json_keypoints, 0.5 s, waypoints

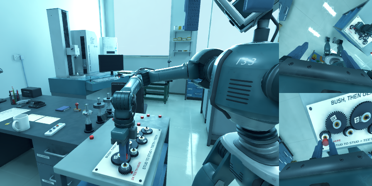R 447 -55 83, 0 1 -100, -43 -90 0, 21. L 341 240 492, 0 0 -100, 0 -100 0, 110. Base. Camera 462 427 445, -14 -96 -26, -99 14 0
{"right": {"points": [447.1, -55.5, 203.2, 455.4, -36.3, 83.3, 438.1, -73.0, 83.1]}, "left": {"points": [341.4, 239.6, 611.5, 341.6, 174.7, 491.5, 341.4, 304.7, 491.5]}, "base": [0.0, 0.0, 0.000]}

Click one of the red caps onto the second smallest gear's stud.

{"right": {"points": [447.9, -54.4, 191.7, 452.3, -44.1, 71.8, 443.5, -62.6, 71.7]}, "left": {"points": [341.2, 239.8, 611.5, 341.4, 174.8, 491.5, 341.2, 304.8, 491.4]}, "base": [-0.1, -0.1, 0.000]}
